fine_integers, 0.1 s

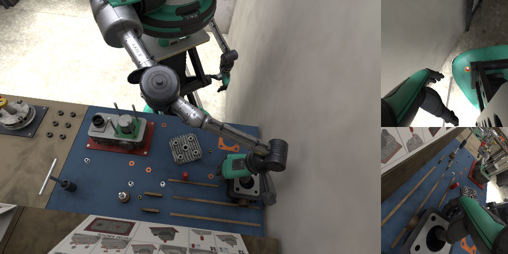R 578 -110 842, 16 19 -97, -63 -73 -25, 42, tips 15 18 124, 21 76 125, 4 76 125, -12 76 122, -28 78 109. L 73 213 636, -60 -27 -76, -63 -43 65, 96, tips 15 12 123, 21 -106 124, 4 -106 125, -13 -107 122, -28 -104 102. Base. Camera 624 -363 1522, -38 31 -87, 54 84 6
57782,-10968,84230,-27162,10070,-1262,4249,1495,1807,12450,2095,7558,12535,424,7555,12528,-1204,7597,12185,-2767,7773,10927,7344,21254,63561,22017,-12154,-5598,9600,1507,1202,12308,2111,-10569,12423,396,-10622,12529,-1255,-10689,12155,-2812,-10441,10220,0,0,0

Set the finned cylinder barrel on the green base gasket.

57793,-10983,84269,-27154,10074,-1270,3617,1495,2207,12450,2095,7158,12535,424,7155,12528,-1204,7197,12184,-2767,7373,10926,7336,21244,63565,22020,-12154,-5599,9600,1507,1198,12309,2112,-10566,12424,396,-10619,12530,-1256,-10691,12154,-2813,-10440,10221,0,-2,0
